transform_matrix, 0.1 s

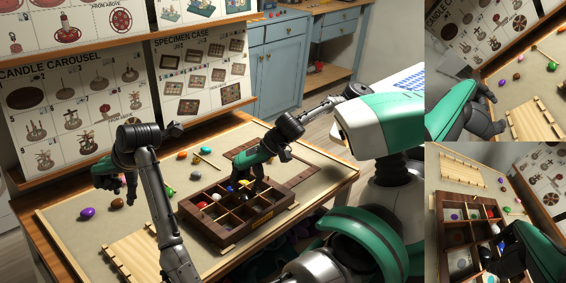R 471 85 63, 1 0 -100, 76 65 0, 18, tips 15 24 124, 15 70 125, 7 44 65, -10 42 58, -22 41 52. L 552 421 185, 1 1 -100, -100 1 -1, 22, tips 15 -21 124, 15 -73 126, 6 -43 74, -10 -40 66, -21 -39 60. Base. Camera -51 763 709, 60 -62 -50, -72 -70 1
right matrix: -0.645 0.764 0.007 0.471 0.764 0.645 -0.004 0.085 -0.008 0.002 -1.000 0.063; gripper: 0.018; thumb: 0.015 0.024 0.124; index: 0.015 0.070 0.125; middle: 0.007 0.044 0.065; ring: -0.010 0.042 0.058; little: -0.022 0.041 0.052
left matrix: -0.009 -1.000 0.007 0.552 -1.000 0.009 0.011 0.421 -0.012 -0.007 -1.000 0.185; gripper: 0.022; thumb: 0.015 -0.021 0.124; index: 0.015 -0.073 0.126; middle: 0.006 -0.043 0.074; ring: -0.010 -0.040 0.066; little: -0.021 -0.039 0.060
base: 0.000 0.000 0.000

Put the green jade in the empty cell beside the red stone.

right matrix: -0.671 0.741 0.017 0.491 0.741 0.671 0.005 0.100 -0.008 0.016 -1.000 0.092; gripper: 0.020; thumb: 0.015 0.022 0.124; index: 0.015 0.071 0.125; middle: 0.006 0.043 0.072; ring: -0.010 0.040 0.063; little: -0.021 0.039 0.057
left matrix: -0.009 -1.000 0.007 0.552 -1.000 0.009 0.011 0.421 -0.011 -0.007 -1.000 0.185; index: 0.015 -0.072 0.125
